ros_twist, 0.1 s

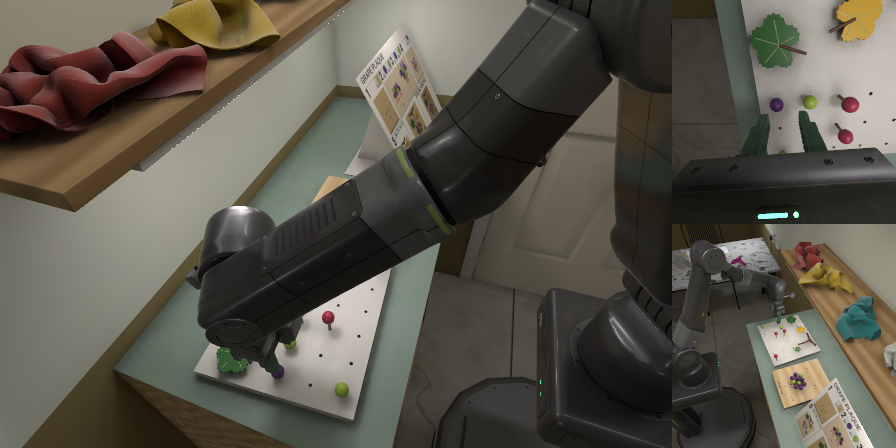R 560 199 84, 0 -1 -100, 9 -100 1, 36. Base. Camera 356 394 583, 31 -66 -69, -93 -37 -6

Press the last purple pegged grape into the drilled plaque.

twist: {linear: {x: -0.004, y: 0.014, z: -0.049}, angular: {x: 0.00, y: 0.00, z: 0.00}}
gripper: {position: 0.036}
cmd_vel: {linear: {x: 0.000, y: 0.000}, angular: {z: 0.00}}
